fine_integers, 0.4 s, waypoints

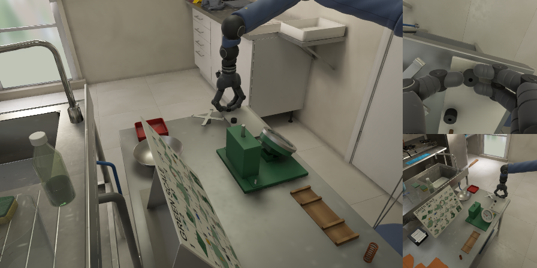R 691 -640 17, 0 0 -100, -98 -19 0, 14, tips 0 -20 158, 15 14 160, -15 17 160. Base. Camera 1149 414 650, -25 -79 -55, -95 32 -3
69063,-64018,1736,-24218,19991,38,1376,0,-2048,15813,1517,1449,16021,-1517,1706,15998,0,0,0

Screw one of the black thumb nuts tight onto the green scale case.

69994,-61514,5662,-24299,19876,44,0,0,-1901,15715,1517,1143,15916,-1517,1406,15898,1,0,1
